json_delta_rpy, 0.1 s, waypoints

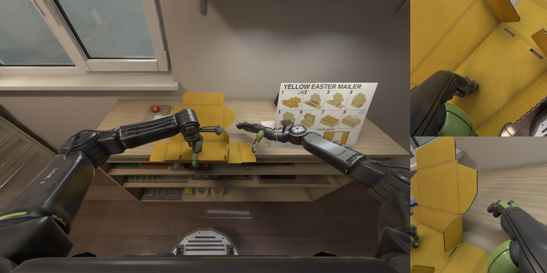R 527 -184 901, -22 82 -53, 96 27 1, 96, tips 15 -36 106, 21 130 107, 4 131 108, -13 130 105, -30 123 86. L 438 36 889, -40 6 -92, -91 14 40, 96, tips 15 11 123, 21 -104 125, 4 -104 125, -12 -105 122, -28 -102 103. Base. Head 0 49. Camera 97 -1 1406, 66 0 -75, 0 -100 0

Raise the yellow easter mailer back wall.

{"right": {"position": {"x": -0.2, "y": 14.0, "z": -3.8}, "rotation": {"roll": 0.0, "pitch": 0.1, "yaw": 0.0}, "thumb": {"thumb_x": 0.2, "thumb_y": 0.1, "thumb_z": 0.8}, "index": {"index_x": 0.0, "index_y": -0.6, "index_z": 0.4}, "middle": {"middle_x": 0.0, "middle_y": 0.0, "middle_z": -0.1}, "ring": {"ring_x": 0.0, "ring_y": 0.4, "ring_z": -0.8}, "little": {"little_x": -0.3, "little_y": 2.5, "little_z": -3.2}}, "left": {"position": {"x": -2.7, "y": 1.5, "z": -11.1}, "rotation": {"roll": 0.4, "pitch": 2.1, "yaw": -0.2}, "thumb": {"thumb_x": 0.0, "thumb_y": -0.2, "thumb_z": 0.9}, "index": {"index_x": 0.1, "index_y": -2.5, "index_z": -0.6}, "middle": {"middle_x": 0.8, "middle_y": -24.5, "middle_z": -5.9}, "ring": {"ring_x": 0.0, "ring_y": 0.5, "ring_z": 0.0}, "little": {"little_x": -0.2, "little_y": -1.2, "little_z": -1.0}}, "base": {"forward": 0.2, "left": -0.1, "turn_left": 0.0}, "head": {"pan": -0.7, "tilt": -0.6}}
